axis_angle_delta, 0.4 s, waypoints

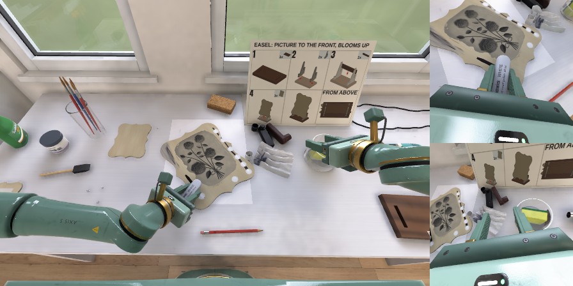R 463 -291 153, 74 21 -64, 26 -96 -1, 50. L 367 68 36, 62 -44 -64, -58 -81 0, 29. Base. Head 0 54. Camera 148 0 583, 59 0 -81, 0 -100 0

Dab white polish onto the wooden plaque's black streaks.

right position: 0.0 0.0 0.0; rotation: 0.77 0.28 -0.58 0.1
left position: -0.1 0.0 -1.1; rotation: 0.90 -0.27 0.34 0.2; gripper: 0.0
base: 0.0 0.0 0.0
head: -0.1 -0.1
